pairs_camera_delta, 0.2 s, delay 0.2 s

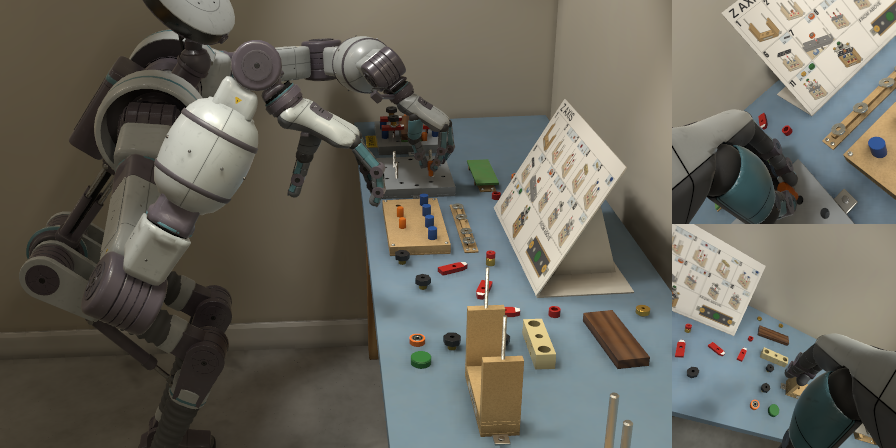R -2 -58 1567, 4 90 43, 97 6 -22, 119, tips 21 -14 152, 30 130 154, 6 130 155. L 229 -153 2242, 4 90 43, -97 -7 22, 5, tips 21 -45 153, 34 -71 155, 8 -70 154. Base. Camera 1696, -3 -91 -42

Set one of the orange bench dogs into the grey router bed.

R: position x=+0 y=+0 z=+0 thumb thumb_x=+0 thumb_y=+0 thumb_z=+0 index index_x=+0 index_y=+0 index_z=+0 middle middle_x=+0 middle_y=+0 middle_z=+0 | L: position x=+0 y=+10 z=+5 grip=-5 thumb thumb_x=+1 thumb_y=-6 thumb_z=-2 index index_x=-1 index_y=+6 index_z=-2 middle middle_x=+0 middle_y=+1 middle_z=+0
